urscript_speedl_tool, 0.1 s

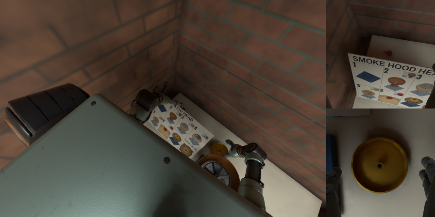R 405 856 153, -22 95 22, 70 0 72, 126, tips 0 -75 146, 12 74 147, -12 74 147. L 32 567 395, 40 71 58, 80 3 -60, 126, tips 0 91 135, 12 -90 137, -12 -89 137. Base. Camera 916, 0 87 49, 100 0 0

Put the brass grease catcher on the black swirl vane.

speedl(in_tool([-0.032, -0.008, 0.103, 0.00, 0.00, 0.00]), a=5) # right
rq_move(0) # right
set_thumb([0.000, 0.000, 0.000]) # right
set_index([0.000, 0.000, 0.000]) # right
set_middle([0.000, 0.000, 0.000]) # right
speedl(in_tool([0.000, 0.000, 0.000, 0.00, 0.00, 0.00]), a=5) # left
rq_move(0) # left
set_thumb([0.000, 0.000, 0.000]) # left
set_index([0.000, 0.000, 0.000]) # left
set_middle([0.000, 0.000, 0.000]) # left
set_base([0.000, 0.000, 0.00])
